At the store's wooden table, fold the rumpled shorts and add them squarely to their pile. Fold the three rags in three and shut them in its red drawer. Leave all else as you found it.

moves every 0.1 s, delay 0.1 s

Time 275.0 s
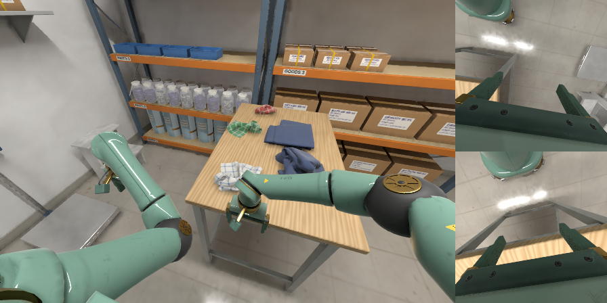C540 R517647323500600500405500531110e567556286 L421622340494600502406494534110e469600292 E518540

L512485518503505507500e503498501
L514483521504505508500e503498501
L517481523505505510500e503498501
L520479523506506511500e504498500
L524476525507507511500e504498500
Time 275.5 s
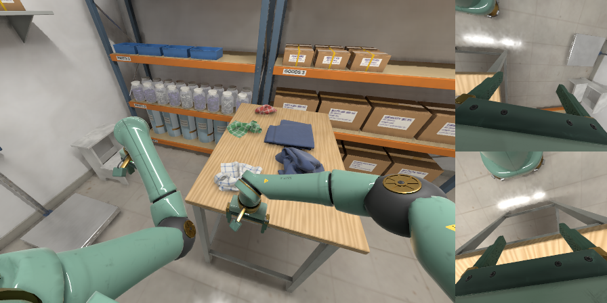C540 R517647323500600500405500531110e567556286 L429612352477597510413475542110e471598292 E518540

L528474526508507512500e504497501
L532473526510508513500e505497500
L537471526512508513500e505498500
L543469525513509513500e505498500
L548467524515510512500e505498499
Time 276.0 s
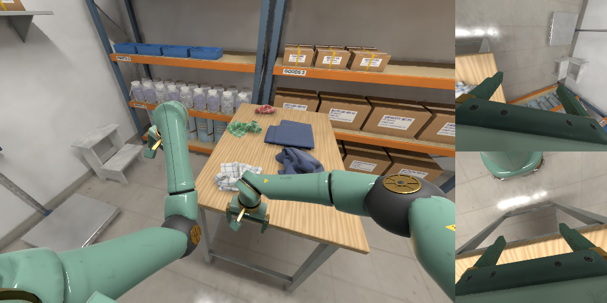C540 R517647323500600500405500531110e567556286 L444599365459587529427450546110e473597293 E518540

L554466521517511512500e505498498
L561466517519513512500e505499497
L561464513521514514500e504500497
L532454511522512525500e498504496
L490441508521507539500e489510496
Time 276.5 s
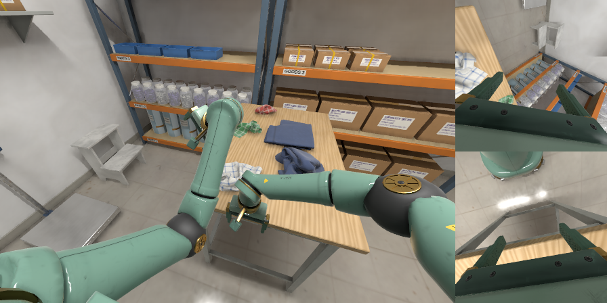C540 R517647323500600500405500531110e567556286 L477578376449554567458416535110e476596292 E518540

L464436501516501551500e481515495
L458441492507495564500e473521491
L467454484495489577500e464526484
L485467480486482587500e456528479
L508478481484477590500e453525477
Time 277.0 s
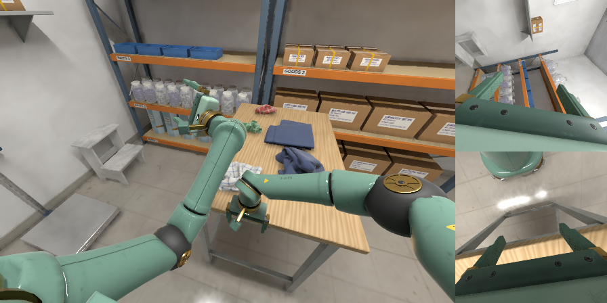C540 R517647323500600500405500531110e567556286 L462550374431479569550417525110e466604288 E518540

L533489491487480584500e455517483
L555493507492494568500e463506498
L568494518494510550500
L573498519495519540500
L572506514495521538500
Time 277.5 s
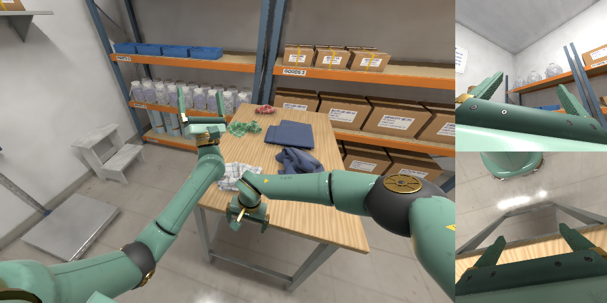C540 R517647323500600500405500531110e567556286 L484543374492428569583533544110e446610284 E518540

L567516507496521538500
L561524499497522538500
L552533493497522538500
L542540488498521537500
L531545484499521536500e473477520
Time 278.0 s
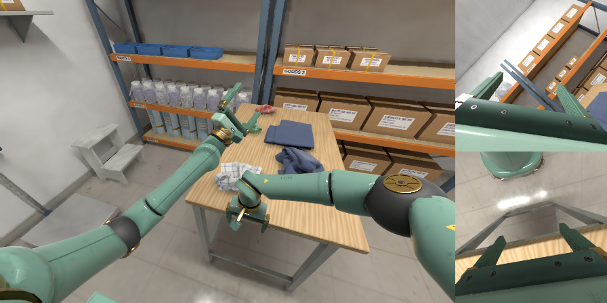C540 R517647323500600500405500531110e567556286 L520554376564454562551585512110e435602295 E518540

L518548481498521535500e477479516
L507548477499521533500e478479515
L497548477499521532500e478478514
L487545476499521530500e480478513
L482539476499520529500
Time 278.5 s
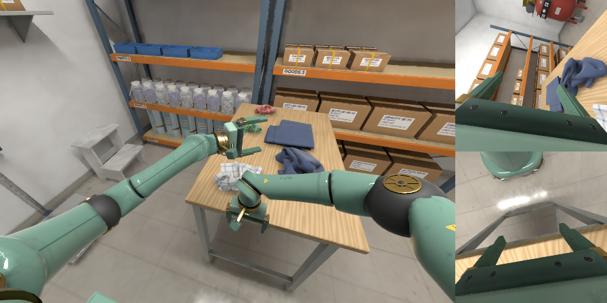C540 R517647323500600500405500531110e567556286 L529583364595514526486599501110e421589305 E518540

L483530475499520528500
L486519476500520527500
L485512480501518528500e502465521
L479509486501515528500e502462521
L473507493502512527500e502464518
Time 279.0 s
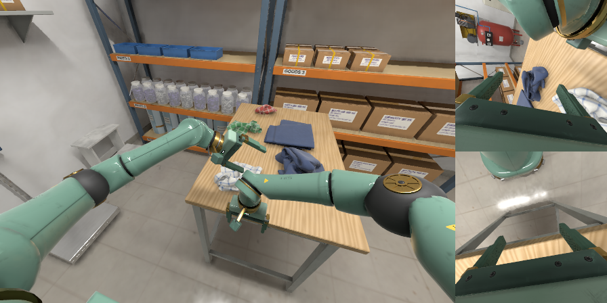C540 R517647323500600500405500531110e567556286 L522597352582557497443582511110e418577312 E518540

L467505498503509527500e501466514
L464501502503507525500e500468511
L463497505503506524500e500470509
L463494508504504522500e500472507
L464492509504503520500e499474505
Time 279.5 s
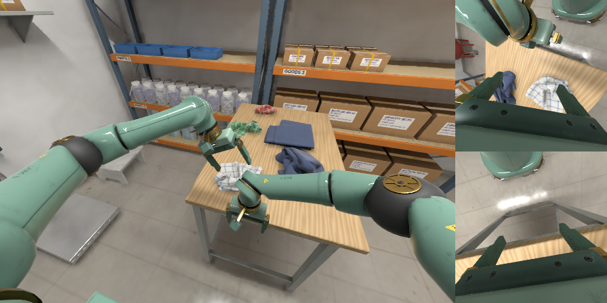C540 R517647323500600500405500531110e567556286 L504600352545589490415546525110e418559319 E518540

L466491509504502518500e499476504
L469490509504501516500
L472489508503501514500
L475489508503500512500
L479490506503500510500
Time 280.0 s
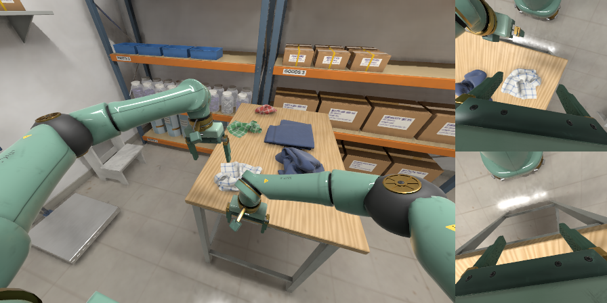C540 R517647323500600500405500531110e567556286 L486597356514599496405514529110e417548321 E518540

L484491505502500508500
L489493503502500506500
L493496502
hold
hold
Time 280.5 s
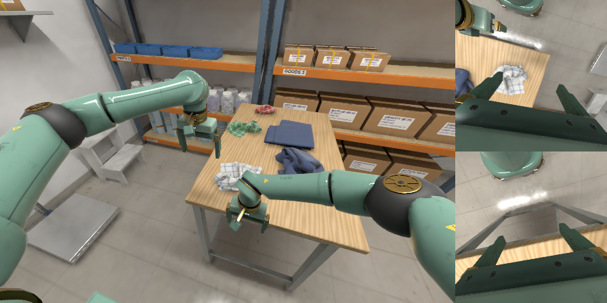C540 R517647323500600500405500531110e567556286 L478593359501600500404500529110e416543321 E518540

hold
L501499499500500501500
hold
R506490495
R516474488
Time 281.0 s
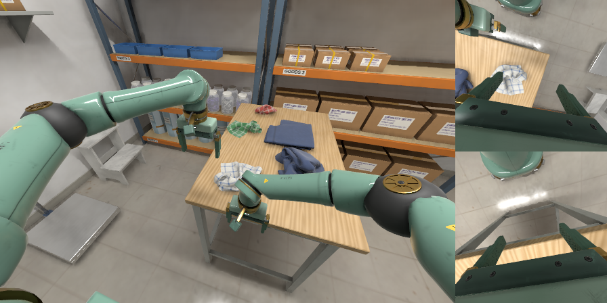C540 R517647323500600500405500531110e569554286 L478593359500600500404500529110e417543321 E518540

R523464484
R525462483
R524463483
R524463482
R526467483
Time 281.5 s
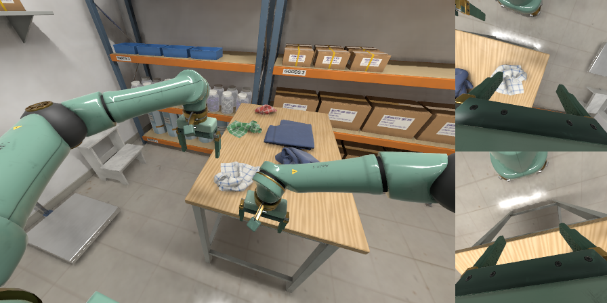C540 R528630316500600501405500531110e583541284 L478593359500600500404500529110e416543321 E518540

R529472485
R531476487499499500500
R532477487
R533477487
R533477486500499499500
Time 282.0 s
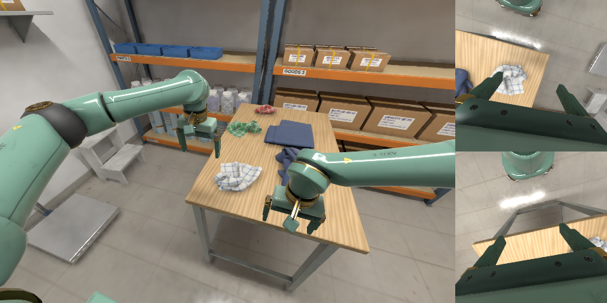C540 R544615308500600500405500531110e600528274 L478593359500600500404500529110e417543321 E518540

R532477486
R532477487499499500500
R523483490
R510492495
L499500500
